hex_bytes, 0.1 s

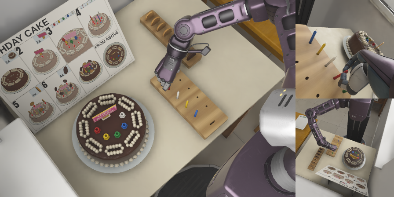R 62 932 452, -2 100 -4, -52 -5 -85, 0, tips 15 30 89, 16 46 91, 5 37 55, -8 34 50, -18 34 45. Base. Camera 991, -1 92 40, 100 1 0

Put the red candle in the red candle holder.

8088547687FF7FD80FFFF800800800800800800800800800800800800800800800800800800
